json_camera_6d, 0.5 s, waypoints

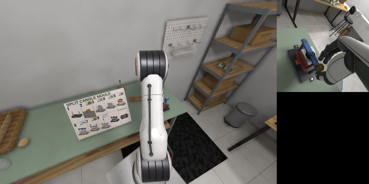R 140 79 928, -2 70 71, 84 40 -37, 37, tips 21 37 177, 34 95 178, 9 95 178, -14 57 93, -30 55 84. Base. Head -36 45. Camera 842, 0 -71 -70
{"arm": {"position": [0.140, 0.079, 0.928], "rotation": [0.548, -0.586, 0.596, 0.836, 0.401, -0.374], "gripper": 0.037, "thumb": [0.021, 0.037, 0.177], "index": [0.034, 0.095, 0.178], "middle": [0.009, 0.095, 0.178], "ring": [-0.014, 0.057, 0.093], "little": [-0.030, 0.055, 0.084]}, "base": [0.000, 0.000, 0.000], "head": [-0.630, 0.786]}

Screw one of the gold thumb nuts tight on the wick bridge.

{"arm": {"position": [0.141, 0.077, 0.929], "rotation": [-0.236, -0.692, 0.682, 0.972, -0.166, 0.168], "gripper": 0.036, "thumb": [0.021, 0.037, 0.177], "index": [0.034, 0.095, 0.178], "middle": [0.009, 0.095, 0.178], "ring": [-0.014, 0.057, 0.094], "little": [-0.030, 0.055, 0.085]}, "base": [0.000, 0.000, 0.000], "head": [-0.629, 0.786]}
